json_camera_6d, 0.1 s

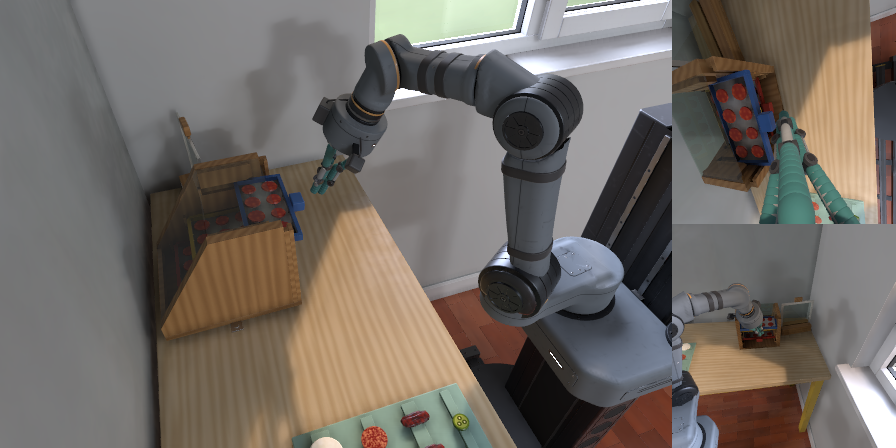R -35 -75 926, -40 58 71, 66 -35 66, 2. Base. Camera 768, -2 -73 -68
{"arm": {"position": [-0.035, -0.075, 0.926], "rotation": [-0.634, -0.735, 0.240, 0.660, -0.352, 0.664], "gripper": 0.002}, "base": [0.000, 0.000, 0.000]}

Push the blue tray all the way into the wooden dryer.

{"arm": {"position": [-0.045, -0.062, 0.934], "rotation": [-0.623, -0.737, 0.263, 0.644, -0.292, 0.707], "gripper": 0.000}, "base": [0.000, 0.000, 0.000]}
